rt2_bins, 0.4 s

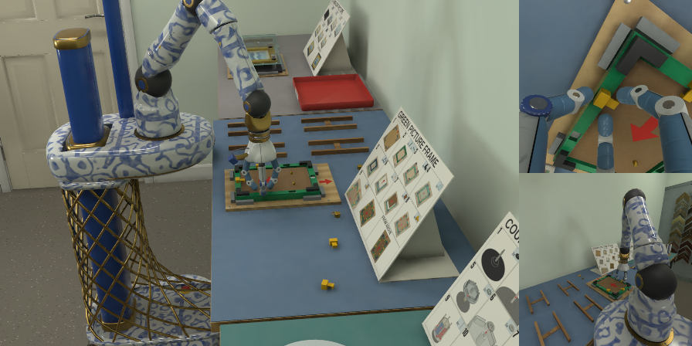R 364 -294 49, 2 0 -100, 0 100 0, 31, tips 0 -24 146, 20 12 146, -20 12 146. Base. Camera 282 -1892 901, 4 89 -45, 100 -7 -4

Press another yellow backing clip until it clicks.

0 128 137 136 127 130 128 200 128 128 128 128 128 128 128 128 128 128 128 128
